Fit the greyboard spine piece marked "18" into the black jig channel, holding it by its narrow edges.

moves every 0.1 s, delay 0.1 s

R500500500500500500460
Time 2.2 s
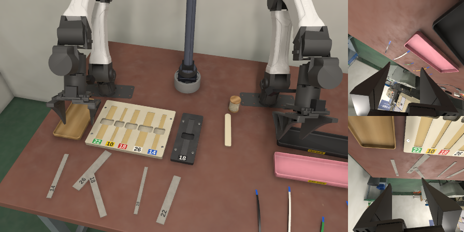C549 R429665384497580440599508506075 L578665370492581442596521517075

R503500495500499500460
R508500486499497499472
R512501474499495498500
R516503462499494498500
R519506453499492498500
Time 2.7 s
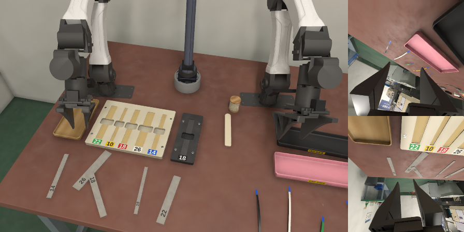C549 R432666378501580439599507511035 L578665370492581442596521517075

R522510447499490498500
R524514444499488498500
R525519443499487497500
R523523448499487497500
R521527454499487497500
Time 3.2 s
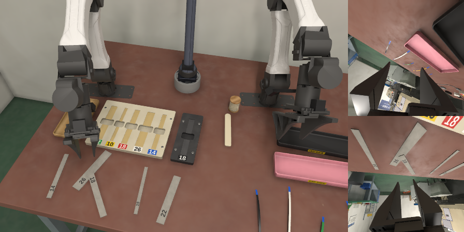C549 R441672355514578439596504526034 L578665370492581442596521517075

R516528463499488497500
R511526471499489498500
R506521480499492498500
R503515486499494499500
R500510491500497499500
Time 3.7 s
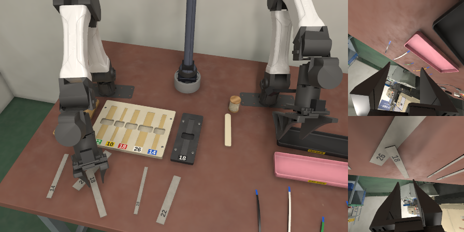C549 R445682344524577441592501539034 L578665370492581442596521517075

hold
hold
hold
R499501497
R498505498500499499500
R496511499500498498500
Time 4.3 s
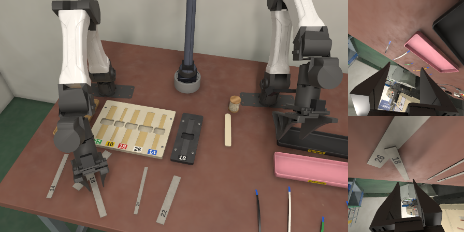C549 R445683343525578442592500540034 L578665370492581442596521517075

R496515499500498497500
R496517499500498497500
R498517499
R499515500501499499500
R500513502
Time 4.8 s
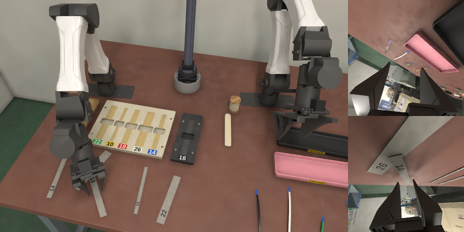C549 R444689342529576442591498542034 L578665370492581442596521517075

R500511503502500500500
hold
hold
R499507503502500500481
hold
hold
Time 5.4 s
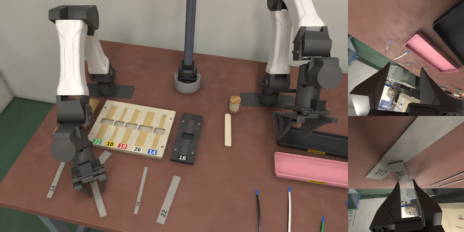C549 R444690342530577443590497543021 L578665370492581442596521517075

R499507503502500500496
R499503502501500500500
R500494501500500500500
R502485501
R505477502
R507472502
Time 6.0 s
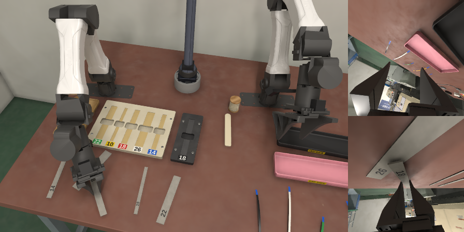C549 R444688343529578444590496543017 L578665370492581442596521517075

R509474502
R508481502
R505489501
hold
hold
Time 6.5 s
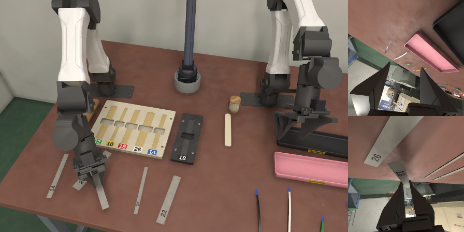C549 R447682344530577443590497543017 L578665370492581442596521517075

R501496499499500501500
hold
hold
R506498504500502500500
R514499510500504500500
R524500518500507500500
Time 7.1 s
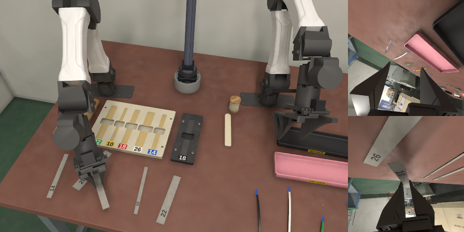C549 R448681345529577443591497542017 L578665370492581442596521517075

R531500525500510500500
R538499532500512500500
R544497537500514500500
R547496541501515500500
R549496541501516501500
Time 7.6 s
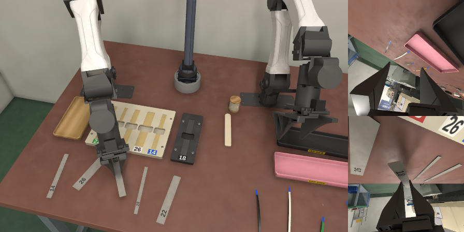C549 R464681357520578440596497527017 L578665370492581442596521517075

R550497540501517501500
R552497539501516501500
R551496540500516501500
R552495538499516500500
R551498539500516500500
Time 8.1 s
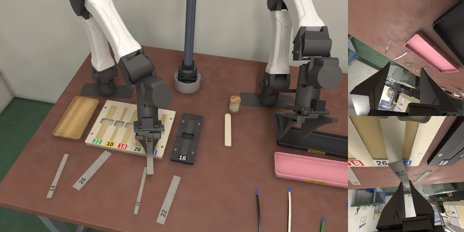C549 R486680373504579438600497504017 L578665370492581442596521517075

R550500539500516501500
R546502537500514501500
R540502532500512501500
R531506526500509501500
R522509519500507500500
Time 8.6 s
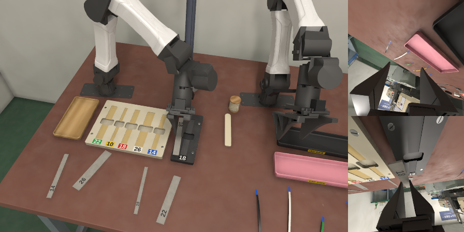C549 R505680388491579439599498483017 L578665370492581442596521517075

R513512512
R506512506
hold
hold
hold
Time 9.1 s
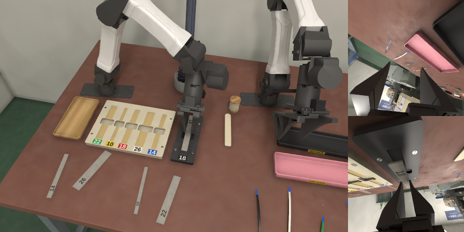C549 R510684392489579440598497479017 L578665370492581442596521517075

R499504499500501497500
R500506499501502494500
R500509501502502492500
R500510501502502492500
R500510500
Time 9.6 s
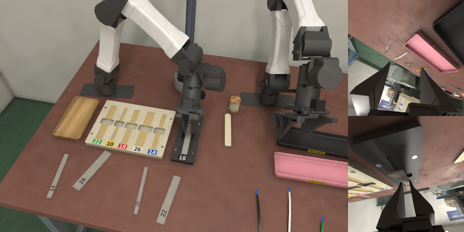C549 R510686392494580441597491477017 L578665370492581442596521517075

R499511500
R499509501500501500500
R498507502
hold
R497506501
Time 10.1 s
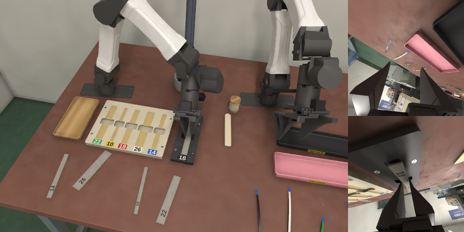C549 R510688392495580440596488476017 L578665370492581442596521517075

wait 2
R498506502500499502500
R498506503499498504500
R491506503499499506500
R484507504501499507500
R481507504502500508500
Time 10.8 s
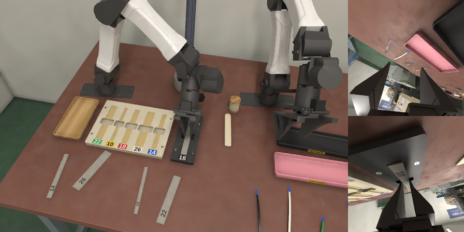C549 R509689392493579439597490477017 L578665370492581442596521517075

R480507506502500509500
R482507505502499510500
R485506503502499511500
R489504500501500510500
R492502497500500509500
R493501497499500508500
R495502498
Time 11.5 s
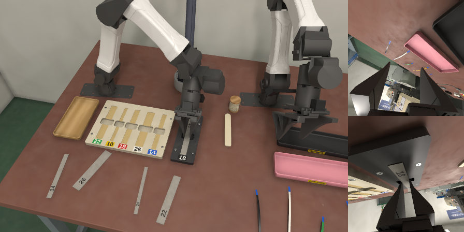C549 R509689392490579440597495477017 L578665370492581442596521517075

R495505501500500505500
R496508505502499504500
R497506505502499503500
R499504504
R499504504501500502500
hold
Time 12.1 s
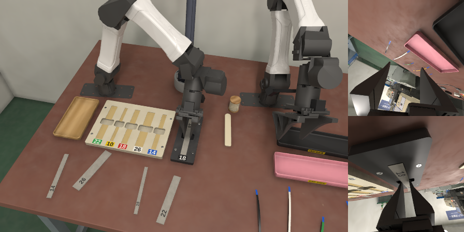C549 R510689393489579440597497478017 L578665370492581442596521517075

hold
R498505503502499502511
hold
hold
hold
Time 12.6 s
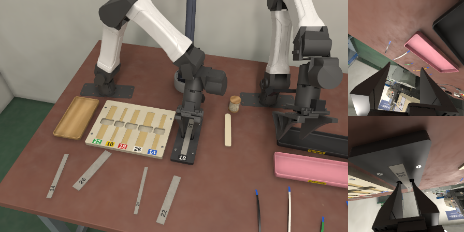C549 R510689393489579440598497478028 L578665370492581442596521517075

R499502502501500501500
R500496501500500500500
R502489500499500499500
R502481501
R503473502
R503467506
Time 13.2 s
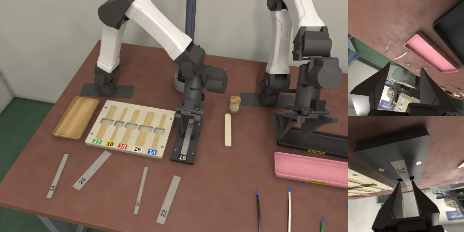C549 R510685394489579440598497478028 L578665370492581442596521517075

R504464510
R504465512
R503470512
R502476510
R502482507
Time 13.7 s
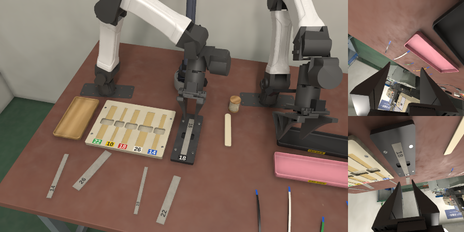C549 R511673398489579440597497478028 L578665370492581442596521517075

R502488504
hold
hold
hold
R501495500
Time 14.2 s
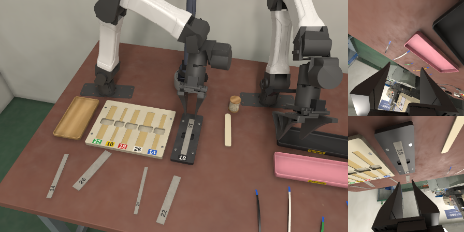C549 R511671399489579440598497478028 L578665370492581442596521517075

hold
hold
hold
hold
hold
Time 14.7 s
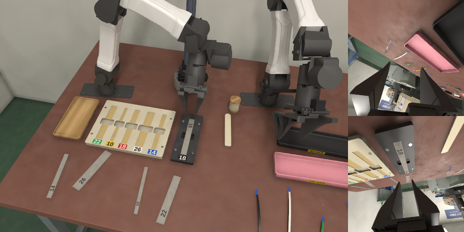C549 R511671399489579440598497478028 L578665370492581442596521517075

done
